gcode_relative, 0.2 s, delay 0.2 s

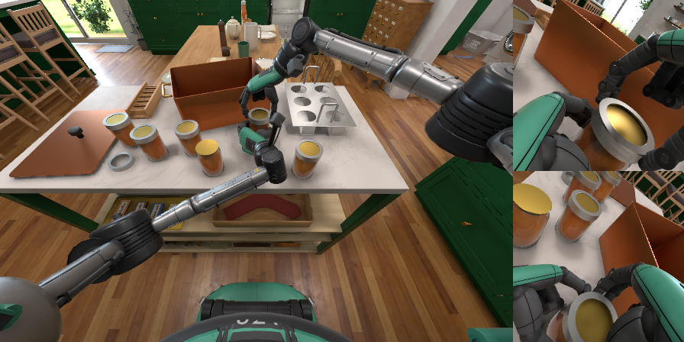R 616 -9 102, -1 0 -100, 19 98 -1, 62, tips 15 8 125, 24 85 125, 6 85 125, -10 40 58, -21 39 53. L 615 -10 51, 88 -33 -34, -34 -94 1, 54, tips 15 -13 124, 24 -81 126, 6 -83 126, -10 -43 56, -22 -42 51. Base. Head 0 43. Camera 151 0 415, 61 0 -79, 0 -100 0

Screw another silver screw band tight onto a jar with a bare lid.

T1 G91 G1 X-0.2 Y0.4 Z-0.5 A-0.3 B-0.1 C-18.8 S47.3
T1 M100 (thumb) -0.4 -1.1 0.0
T2 G91 G1 X0.0 Y0.0 Z0.0 A0.0 B0.0 C0.0 S39.4
